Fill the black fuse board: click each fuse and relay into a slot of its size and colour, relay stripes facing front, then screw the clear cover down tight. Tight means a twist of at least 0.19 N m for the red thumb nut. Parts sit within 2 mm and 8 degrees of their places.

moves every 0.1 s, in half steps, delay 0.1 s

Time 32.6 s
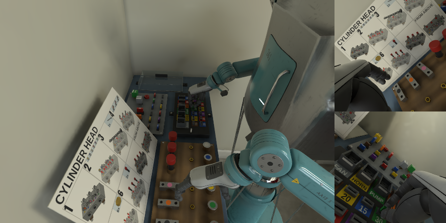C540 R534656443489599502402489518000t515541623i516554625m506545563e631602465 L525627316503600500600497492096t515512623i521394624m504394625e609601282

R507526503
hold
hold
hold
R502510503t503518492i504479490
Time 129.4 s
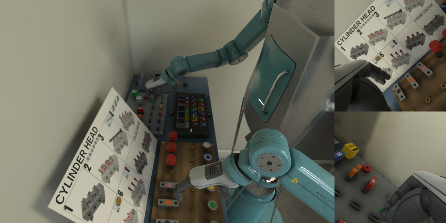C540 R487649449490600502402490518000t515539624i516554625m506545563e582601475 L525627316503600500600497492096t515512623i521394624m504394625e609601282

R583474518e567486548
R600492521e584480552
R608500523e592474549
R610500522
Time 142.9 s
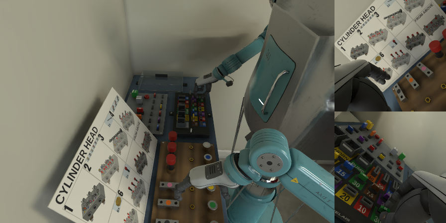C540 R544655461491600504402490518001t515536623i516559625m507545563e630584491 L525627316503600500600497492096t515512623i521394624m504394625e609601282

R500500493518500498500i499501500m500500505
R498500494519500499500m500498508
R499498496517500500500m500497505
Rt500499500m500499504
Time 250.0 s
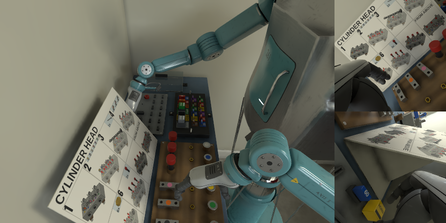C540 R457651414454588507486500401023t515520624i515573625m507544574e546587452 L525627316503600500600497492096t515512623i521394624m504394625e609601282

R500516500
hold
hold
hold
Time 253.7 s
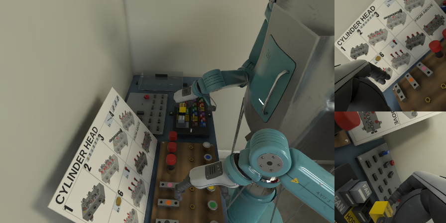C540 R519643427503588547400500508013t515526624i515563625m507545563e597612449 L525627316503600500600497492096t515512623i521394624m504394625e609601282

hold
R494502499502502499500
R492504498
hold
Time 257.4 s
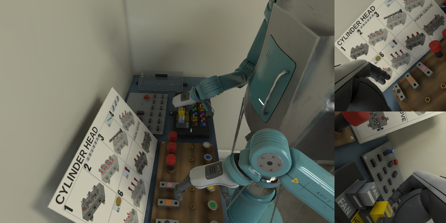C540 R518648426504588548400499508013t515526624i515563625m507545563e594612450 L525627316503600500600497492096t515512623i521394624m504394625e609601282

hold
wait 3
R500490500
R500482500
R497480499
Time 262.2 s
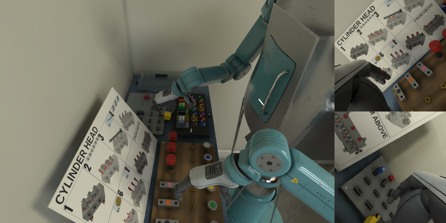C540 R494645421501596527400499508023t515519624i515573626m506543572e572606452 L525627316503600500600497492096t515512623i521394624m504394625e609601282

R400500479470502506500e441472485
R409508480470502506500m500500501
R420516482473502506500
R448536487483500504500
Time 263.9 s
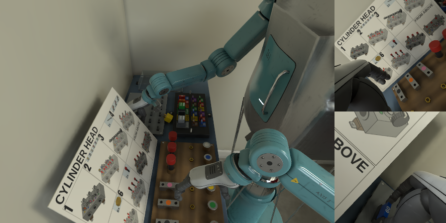C540 R468655414497600500401497511014t516525625i515567626m506543574e559600444 L525627316503600500600497492096t515512623i521394624m504394625e609601282

Rt500508498i501491497m500500498
Rt501514496i502486495m500500497
R500492500t501516496i502485495
R500480500t501517496m500500497
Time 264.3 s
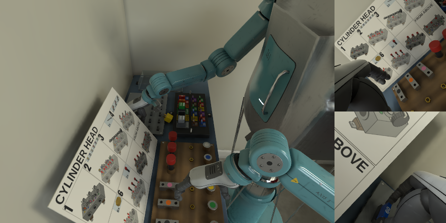C540 R468655414497600500401497511013t516526624i515565625m506543572e559600444 L525627316503600500600497492096t515512623i521394624m504394625e609601282

R501462502m500500497
R505442504m500500497
R521442520m500500497e511502541
R547460548e535510568
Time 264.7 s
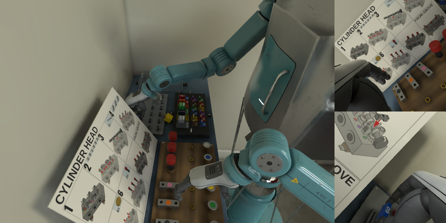C540 R470644416497600500401497511013t515526624i515565625m506543568e560600449 L525627316503600500600497492096t515512623i521394624m504394625e609601282

R568482567500500500500m500500497e559516579
R577494573
R577500573m500500497
R577502573
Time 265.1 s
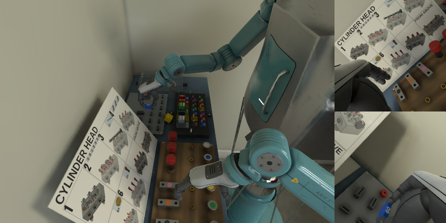C540 R483642429496600500401496510013t515526624i515565625m506543566e570603461 L525627316503600500600497492096t515512623i521394624m504394625e609601282

R576502576
R576502576m500501498
R575500574
R575500574
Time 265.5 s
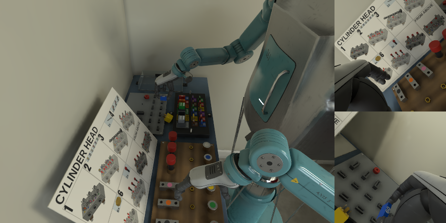C540 R500642445496600500401496510013t515526624i515565625m506544563e587602476 L525627316503600500600497492096t515512623i521394624m504394625e609601282

R575502574
R577502573e579442569
R569508565
R551520550
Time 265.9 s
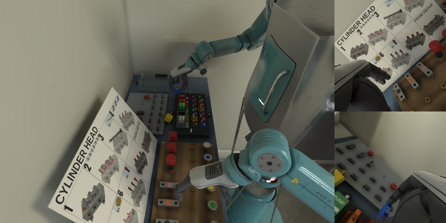C540 R518643462496600500401496510013t515526624i515565625m506544562e608589494 L525627316503600500600497492096t515512623i521394624m504394625e609601282

R530528530
R512528514
R502520503
hold
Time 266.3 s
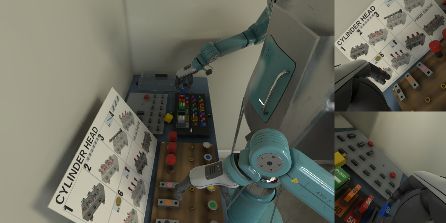C540 R522648466497600500401497510013t515526624i515565625m506544562e612587495 L525627316503600500600497492096t515512623i521394624m504394625e609601282

hold
hold
R499506498t502525492i504477492m500500501
R496510498t503535486i506468486
R496512498t503535485i506467485
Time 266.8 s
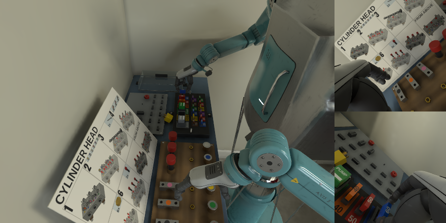C540 R522649466497600500401497511013t515526624i515565625m506544563e612587495 L525627316503600500600497492096t515512623i521394624m504394625e609601282

R497514499t503535485i506466484
R500516500t504535485m500501500
R501520502
R502522503
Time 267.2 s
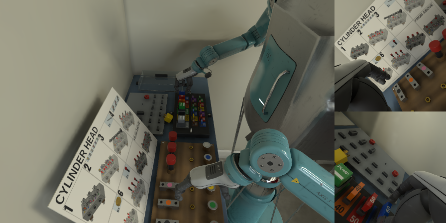C540 R521651465496600501401496511012t515528624i516565625m506545563e612589493 L525627316503600500600497492096t515512623i521394624m504394625e609601282

R504524502
R504524499
R504520499
hold
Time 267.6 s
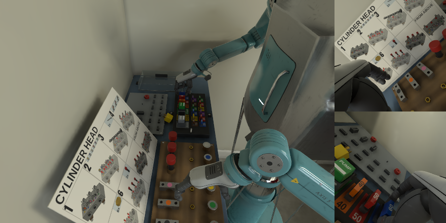C540 R521654466496600500401496511012t514528624i516565625m506545563e612590492 L525627316503600500600497492096t515512623i521394624m504394625e609601282

R504512502
R503512501499498498500
hold
hold
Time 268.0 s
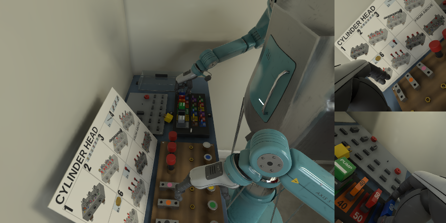C540 R521654466496600500401496510012t514528624i516565625m506545563e612590492 L525627316503600500600497492096t515512623i521394624m504394625e609601282

R501504502t505527490i504473489
R500498500t502509498i501490498
R500496500t500499500i501500500
R500492500t500499500i501501500
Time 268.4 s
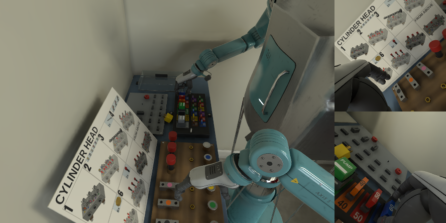C540 R521654466497600500401497510013t514527624i515566626m506545563e612590493 L525627316503600500600497492096t515512623i521394624m504394625e609601282

R500482500t500499500i501502500
R499472496t500499500i500502500
R499466474500502500500t500495500i500505500m500499502
R498468451t501493500i500506500m500499505
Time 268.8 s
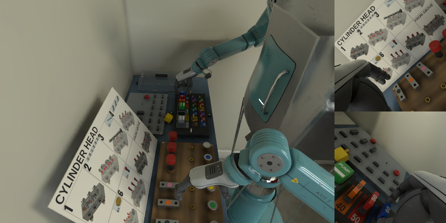C540 R521651465497600500401497510017t514525624i516568626m506545563e612589494 L525627316503600500600497492096t515512623i521394624m504394625e609601282

R496480435500504500500t501495500i499504500m500498507
R495494433t501498500m500499507
R495500450500502500500t500501500m500500506
R498500470t500501500
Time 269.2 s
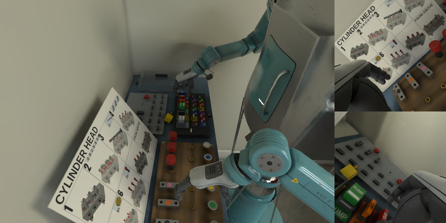C540 R520646452497600500401497512024t515519624i515573626m506543571e609597485 L525627316503600500600497492096t515512623i521394624m504394625e609601282

R500500486
Rm500500501
hold
R500502500m500500501
hold
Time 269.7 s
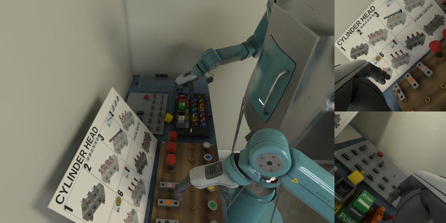C540 R520646449497600500401497512023t515520624i515573626m506544574e609598484 L525627316503600500600497492096t515512623i521394624m504394625e609601282

hold
Rt500505500i500494499
hold
Ri500494500
Rt500504500i500496500
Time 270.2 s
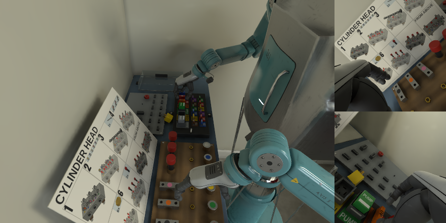C540 R520646449497600500401497512016t515525624i515568625m506544574e609598484 L525627316503600500600497492096t515512623i521394624m504394625e609601282

Rt500504500i500496500
Ri500495500
Rt500504500
Rt500504500i500496500
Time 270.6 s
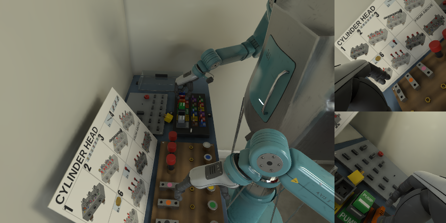C540 R520646449497600500401497512011t515528624i515564625m506544574e609598484 L525627316503600500600497492096t515512623i521394624m504394625e609601282

Rt500504500i500495500
Rt500504500i501495500
Rt500504500i501495500
Rt500504500i501495500
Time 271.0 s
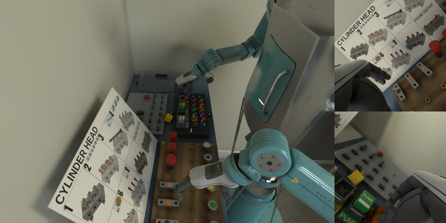C540 R520646449497600500401497512002t515533624i516558626m506544574e609598484 L525627316503600500600497492096t515512623i521394624m504394625e609601282

Rt500504500i500495500
Rt500504500i500495500
Rt499504500i500495500
Rt500504500
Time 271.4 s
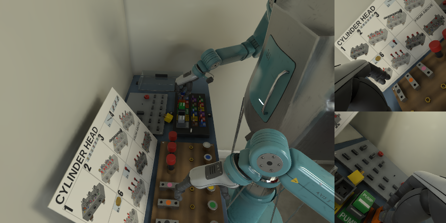C540 R520646449497600500401497512000t515538624i516553626m506544574e609598484 L525627316503600500600497492096t515512623i521394624m504394625e609601282

Rt500505500
Rt500503500i500499500
Rt501505498i501496498m500500498
Ri501496499m500500497
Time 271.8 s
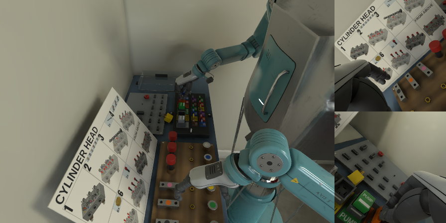C540 R520646449497600500401497512000t515540625i517551626m506544574e609598484 L525627316503600500600497492096t515512623i521394624m504394625e609601282

Rt500505498i501495498m500500497
R500498500m500500497
R500494500m500500497
R498498501500502500500
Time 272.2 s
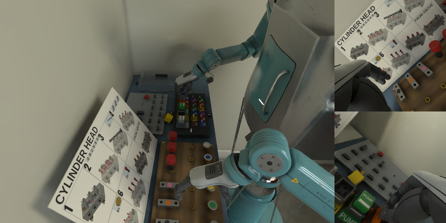C540 R520646449497600500401497512000t515540624i517551625m506544570e609598484 L525627316503600500600497492096t515512623i521394624m504394625e609601282

R500510500t501504499i501496499
R500518500m500500499
R503520501
R504520502t501509497i502490496
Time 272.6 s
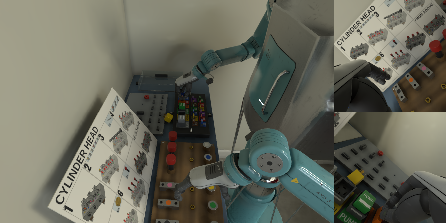C540 R520648449496600500401496513000t515540624i517551626m506544568e609598483 L525627316503600500600497492096t515512623i521394624m504394625e609601282

R505526504t502523490i504476489
R507528503t505535481i507464478m500500498
R505530504t505535481i507463477m500500497
R503530505t506534481
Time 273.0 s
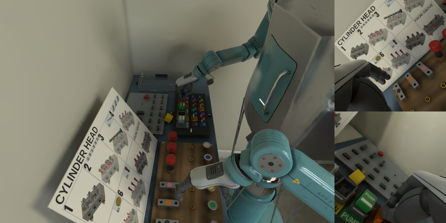C540 R520648448495600499401495513000t513543623i517550625m506544567e610598483 L525627315503600500600497492096t515512623i521394624m504394625e609601282

R503530508m500500497
hold
Rm500501498
hold
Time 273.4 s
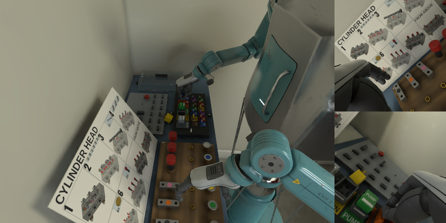C540 R520648448495600499401495513000t512544623i517550625m506544564e610598483 L525627315503600500600497492096t515512623i521394624m504394625e609601282

R503520508m500501499
R503504508e498494508
R502488518
R502478535t508529485i506469481
